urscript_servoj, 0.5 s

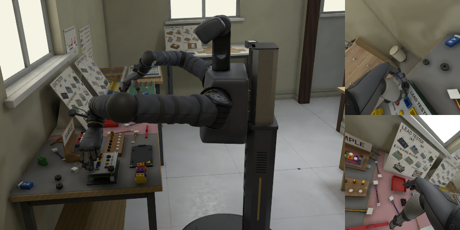R joints 100 57 -82 126 -113 95 -100, 489 -226 172, 0 0 -100, 97 -26 0, 96, tips 15 -12 123, 21 106 124, 4 106 125, -13 107 122, -28 104 102. L joints 108 39 -115 102 -98 106 -32, 519 275 72, 1 0 -100, -2 -100 0, 17, tips 14 -30 124, 23 -61 125, 6 -62 125, -10 -42 56, -22 -41 51. Torso joints 532. Base. Camera 35 1300 659, 15 -92 -35, -99 -15 -4
servoj([1.7500, 1.0015, -1.4296, 2.1909, -1.9640, 1.6593, -1.7460]) # right
rq_move(0) # right
set_thumb([0.015, -0.012, 0.123]) # right
set_index([0.021, 0.106, 0.124]) # right
set_middle([0.004, 0.106, 0.125]) # right
set_ring([-0.013, 0.107, 0.122]) # right
set_little([-0.028, 0.104, 0.102]) # right
servoj([1.8857, 0.6768, -2.0004, 1.7787, -1.7170, 1.8480, -0.5647]) # left
rq_move(211) # left
set_thumb([0.014, -0.030, 0.124]) # left
set_index([0.023, -0.061, 0.125]) # left
set_middle([0.006, -0.062, 0.125]) # left
set_ring([-0.010, -0.042, 0.056]) # left
set_little([-0.022, -0.041, 0.051]) # left
set_torso([0.532])
set_base([0.000, 0.000, 0.0000])

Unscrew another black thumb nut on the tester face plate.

servoj([1.7692, 0.5738, -1.9274, 1.2987, -1.2160, 2.0127, 0.2110]) # left
rq_move(251) # left
set_thumb([0.015, -0.041, 0.121]) # left
set_index([0.023, -0.058, 0.124]) # left
set_middle([0.006, -0.058, 0.123]) # left
set_ring([-0.010, -0.044, 0.055]) # left
set_little([-0.021, -0.041, 0.052]) # left
set_base([0.000, 0.000, -0.0001])
